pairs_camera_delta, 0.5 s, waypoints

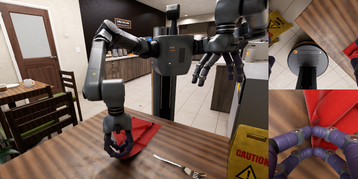R -59 254 548, 4 95 32, 99 -9 14, 0, tips 22 -9 173, 22 7 172, -22 8 173, -22 -9 173. L 348 -42 555, 4 95 32, -99 9 -14, 151, tips 22 88 176, 22 -88 176, -22 -88 176, -22 88 176. Camera 1194, -4 -95 -32

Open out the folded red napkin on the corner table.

R: position x=+0 y=+0 z=+0 rotation rx=-0.1 ry=+0.0 rz=+0.0 grip=+40 thumb thumb_x=+0 thumb_y=-21 thumb_z=+3 index index_x=+0 index_y=+25 index_z=+4 middle middle_x=+0 middle_y=+23 middle_z=+3 ring ring_x=+0 ring_y=-22 ring_z=+4 | L: position x=+0 y=+0 z=+0
